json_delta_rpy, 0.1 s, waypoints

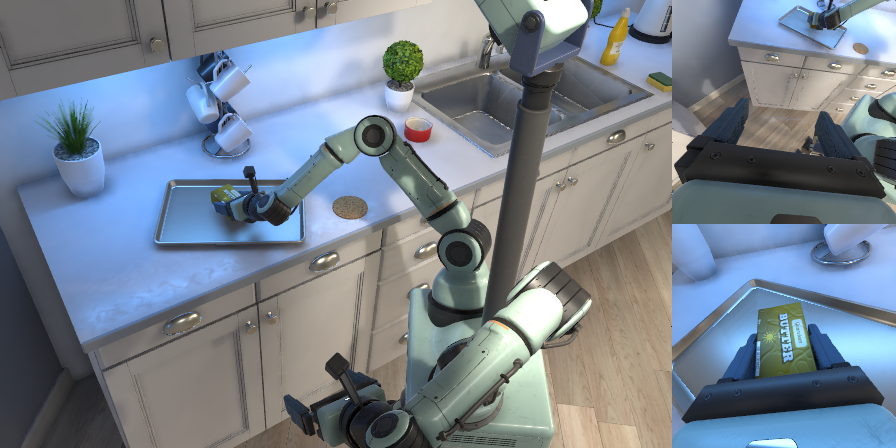R 571 -354 39, 67 -58 -46, -66 -75 -1, 65. L 231 344 271, 49 -65 -58, -81 -59 -3, 94. Camera 181 862 1070, 6 -75 -66, -99 -12 4

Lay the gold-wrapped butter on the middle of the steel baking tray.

{"right": {"position": {"x": 0.0, "y": 0.0, "z": -12.0}, "rotation": {"roll": 0.2, "pitch": 0.3, "yaw": 0.5}, "grip": 0.67}, "left": {"position": {"x": -0.5, "y": 0.2, "z": 0.2}}}
